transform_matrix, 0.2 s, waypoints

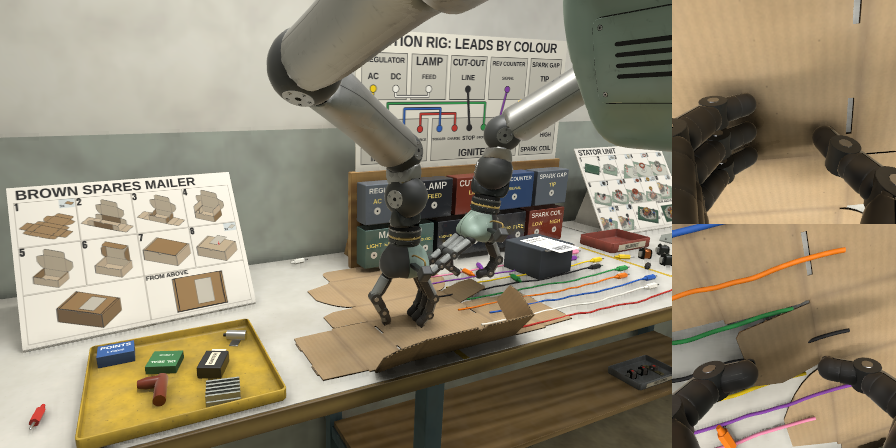R 573 -147 47, 2 18 -98, 14 97 18, 40, tips 0 -27 130, 23 102 129, 0 31 130, -23 101 131. L 513 56 20, 1 0 -100, 18 98 0, 42, tips 0 31 144, 23 -29 146, 0 -28 146, -23 -27 146. Base. Camera -200 496 416, 89 -38 -25, -39 -92 -1
right matrix: -0.990 0.140 0.019 0.573 0.142 0.974 0.178 -0.147 0.006 0.179 -0.984 0.047; gripper: 0.040; thumb: 0.000 -0.027 0.130; index: 0.023 0.102 0.129; middle: 0.000 0.031 0.130; ring: -0.023 0.101 0.131
left matrix: -0.983 0.182 0.008 0.513 0.182 0.983 -0.002 0.056 -0.008 -0.001 -1.000 0.020; gripper: 0.042; thumb: 0.000 0.031 0.144; index: 0.023 -0.029 0.146; middle: 0.000 -0.028 0.146; ring: -0.023 -0.027 0.146
base: 0.000 0.000 0.000

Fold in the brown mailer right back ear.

right matrix: -0.990 0.139 0.032 0.574 0.142 0.957 0.253 -0.162 0.004 0.255 -0.967 0.020; gripper: 0.044; thumb: 0.000 -0.032 0.129; index: 0.023 0.103 0.129; middle: 0.000 0.031 0.131; ring: -0.023 0.104 0.128
left matrix: -0.983 0.182 0.007 0.511 0.182 0.983 -0.003 0.059 -0.007 -0.001 -1.000 0.004; gripper: 0.043; thumb: 0.000 0.031 0.145; index: 0.023 -0.029 0.147; middle: 0.000 -0.029 0.147; ring: -0.023 -0.029 0.147
